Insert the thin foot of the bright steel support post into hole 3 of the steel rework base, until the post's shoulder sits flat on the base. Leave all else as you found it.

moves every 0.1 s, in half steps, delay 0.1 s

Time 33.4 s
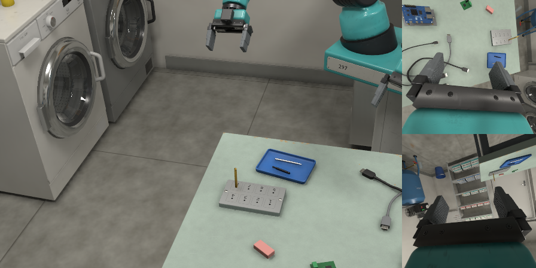C536 R502699619476562426592491462094 L589683500448572454421480558094

hold
R506500483499494501500
R516500455496482501500
R524502432493472501500
R530502418493466501496
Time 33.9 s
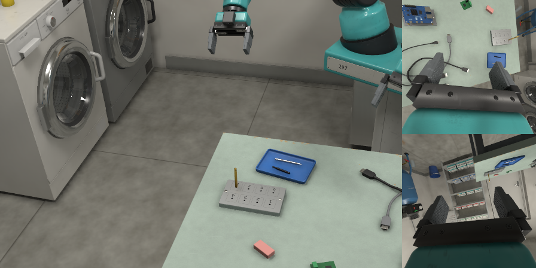C536 R504699613482560422595491471094 L589683500449572454421481558094

R533504409491464503500
R535504408491462503493
R535506408490462501500
R533508409493462501493
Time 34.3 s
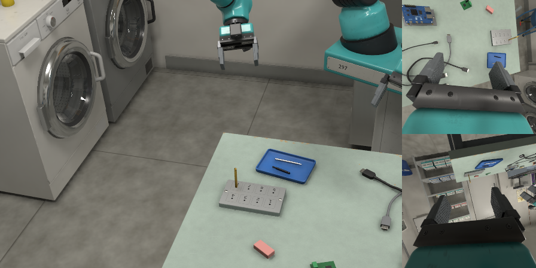C536 R511700593503555417600491498083 L589683500449572454421481558094

R532510413493462501500
R533508415493462504492
R533510418494462503500
R531512419494462503492
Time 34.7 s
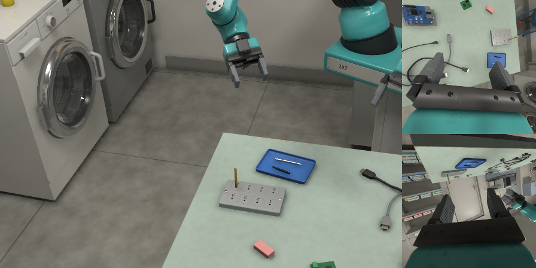C536 R519702575526551418596494526068 L589683500449572454421481558094

R530516420496462504500
R530516423497462506492
R530518426498462504500
R527522429500462506491
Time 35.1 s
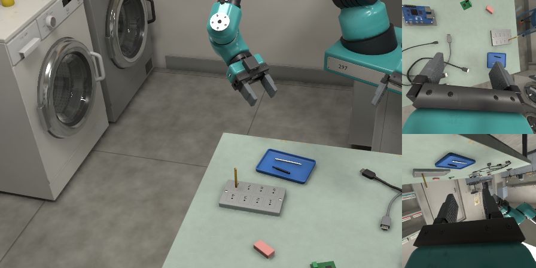C536 R525705558547551428585497553052 L589683500449572454421481558094

R525524433501464507500
R524526434503462509493
R524528440504464510500
R523532443505464512500
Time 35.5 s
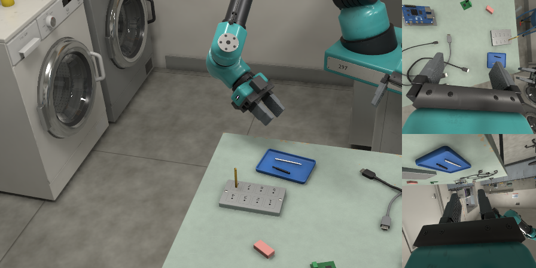C536 R531711543563555444566500575036 L589683500449572454421481558094

R520534448507466510500
R516536455510468510500
R513532464508476509500
R510528469504486507500
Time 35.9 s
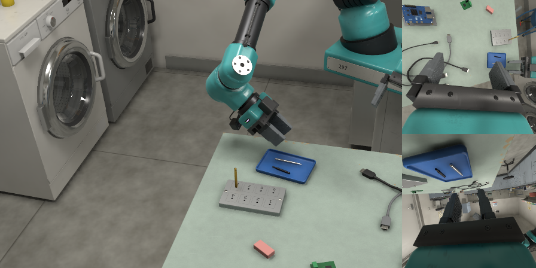C536 R535718533570562465545500589036 L589683500449572454421481558094

R508520479501492504500
hold
hold
hold
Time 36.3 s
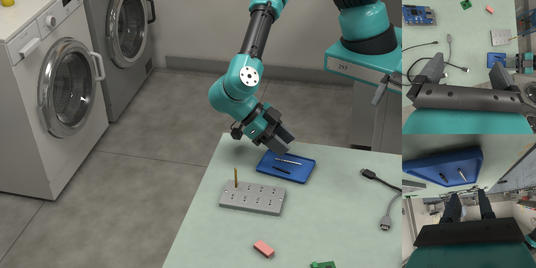C536 R536721529570565469540500592036 L589683500448572454421481558094

hold
R494514497500500500486
R492528494
R495532494
R499528499
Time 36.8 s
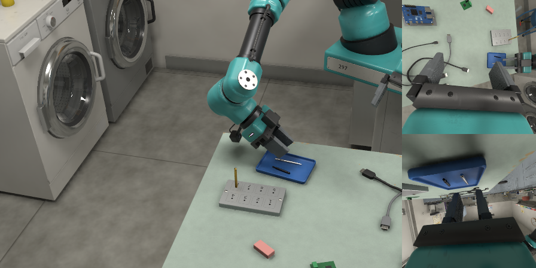C536 R535724529570565469540500591024 L589683500448572454421480558094

R500522500
R500518500
R500510500
R500504500
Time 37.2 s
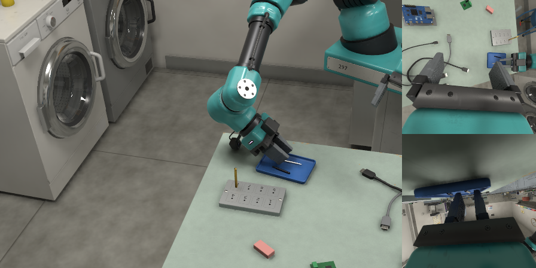C536 R535729528570564469540500591022 L589683500448572454421480558094

hold
R500502500500500500478
hold
hold
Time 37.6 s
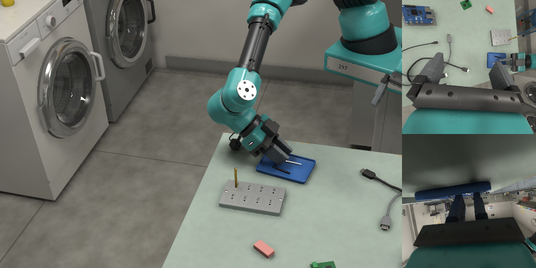C536 R535730528570564469540500591016 L589683500448572454421480558094

hold
hold
hold
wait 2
R500490500497500503500
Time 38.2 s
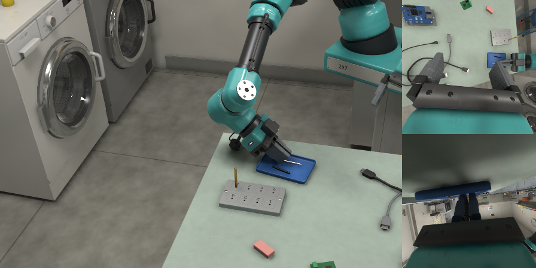C536 R535730528570564469540500591005 L589683500448572454421480558094

R500478497491500508500
R499468496482498519500
R497466494473498530500
R495464491469496537500
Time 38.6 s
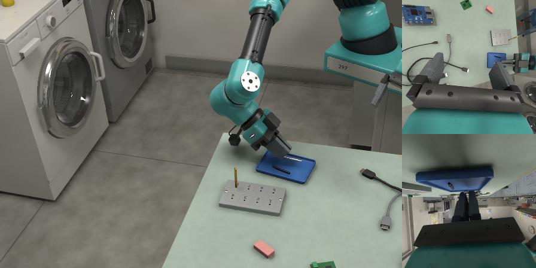C536 R535725528564568463539513591005 L589683500448572454421480558094

R491466487472494540500
R488470481476492542500
R485472475477492546500
R478476471480492546500
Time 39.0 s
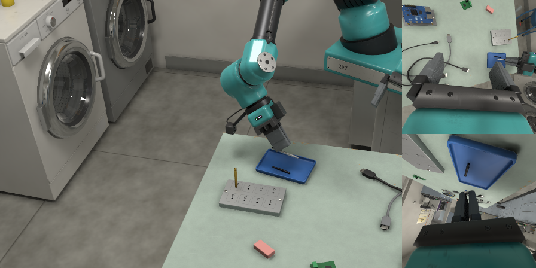C536 R532717524541576450523545586005 L589683500448572454421480558094

R477478467484490548500
R473480465487488550500
R472482461490486551500
R466490458492484551500
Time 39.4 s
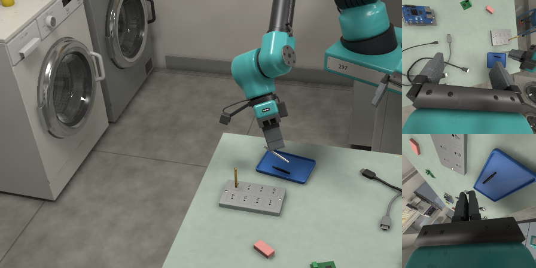C536 R526713516517581444496557582005 L589683500449572454421481558094

R466492455497484552500
R465496453499484552500
R464500455501484551500
R463506458505484553500
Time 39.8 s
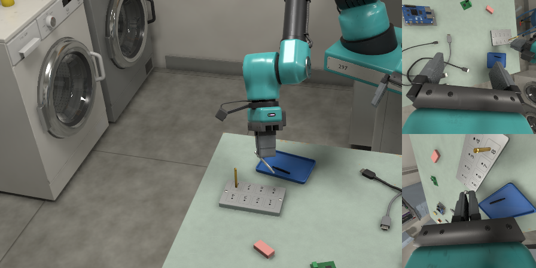C536 R520712507497583444469552579005 L589683500449572454421481558094

R466508460508484553500
R472512466511484550500
R473516471514486550500
R477518478518488549500
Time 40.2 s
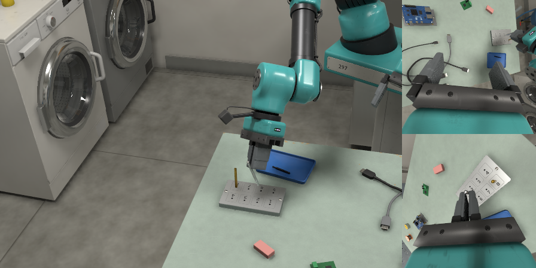C536 R514713500473581447442530576005 L589683500449572454421481558094

R481518485520490542500
R486518491517492530500
R490518495512496519500
R494512497507498510500
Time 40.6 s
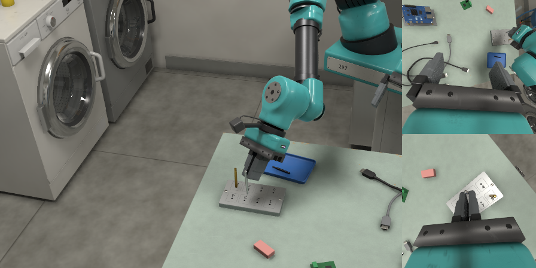C536 R510717497455577455432503573005 L589683500449572454421481558094

R497504500501500504500
hold
hold
hold
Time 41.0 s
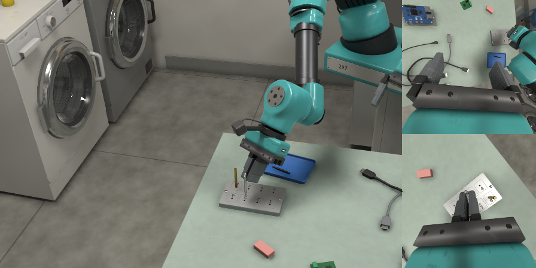C536 R510718497453576456432500573005 L589683500448572454421480558094

R496508498
R493516495
R494514497501500499500
hold
hold
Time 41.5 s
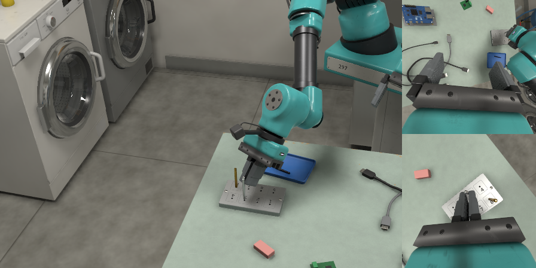C536 R509721496453577456432500573005 L589683500448572454421480558094

R501502499
R500504500
R500504500
R500504500
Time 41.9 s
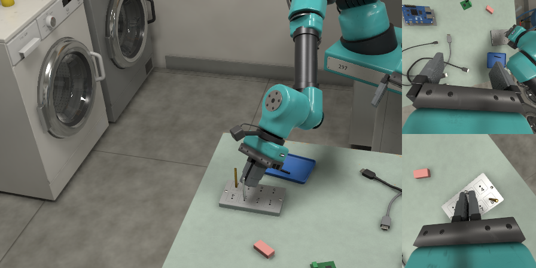C536 R509721496453577456432500573005 L589683500448572454421480558094

R501508501
R501510501
R500510500
R500510500
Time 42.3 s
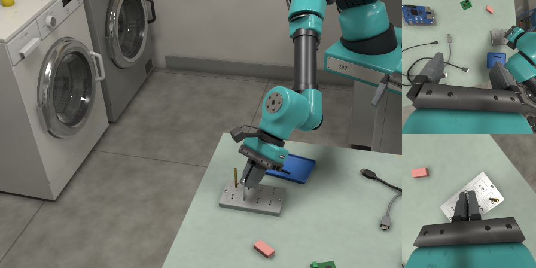C536 R509723496453577456432500573005 L589683500448572454421480558094

R500508500
hold
hold
R500502500500500500511
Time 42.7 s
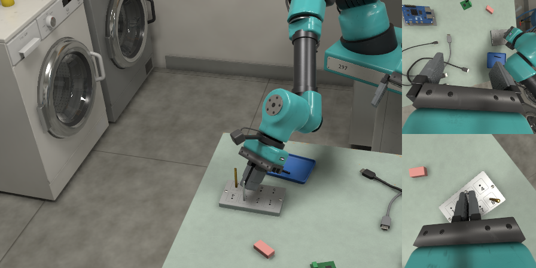C536 R509724496453577456432500573005 L589683500448572454421480558094

hold
R500502500
hold
R504488504
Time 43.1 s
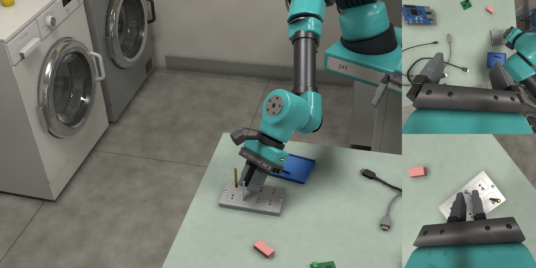C536 R509724496453577456432500573016 L589683500448572454421480558094

R512468510
R519442518
R527428527
R533416532500500500522
